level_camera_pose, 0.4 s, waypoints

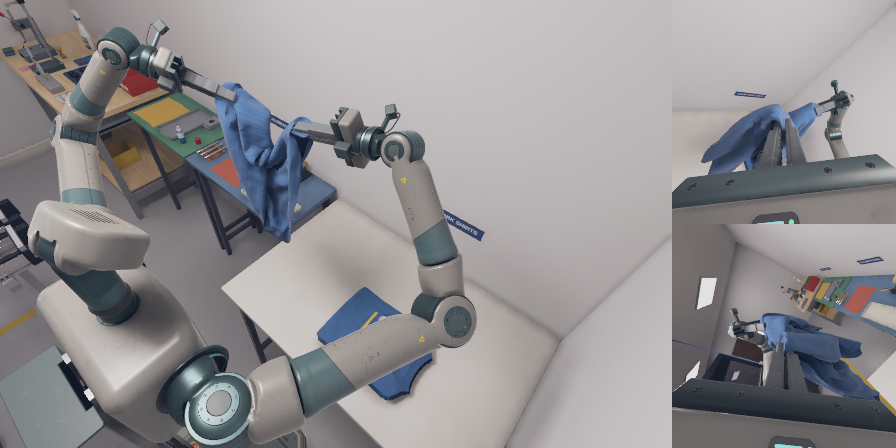R -78 475 729, -81 19 56, 30 95 12, 3. L -259 452 834, 90 42 -8, 28 -71 -65, 7. Base. Camera 1276, 0 74 67, 100 0 0
R480619432419519556530595512003 L435613458590542492528429435007 B500500500

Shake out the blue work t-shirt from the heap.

R479606436427529562522596481000 L435628461587549493541421454005
